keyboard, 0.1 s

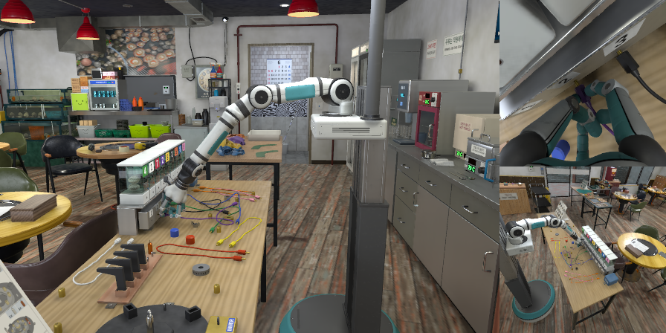R -378 549 1609, -54 84 6, 84 54 -8, 39, tips 0 28 99, 14 0 143, 16 22 108, -16 22 109, -13 0 143. Base. Camera 1418, 0 21 98, 100 1 0

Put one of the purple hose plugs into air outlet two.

> a1 x1
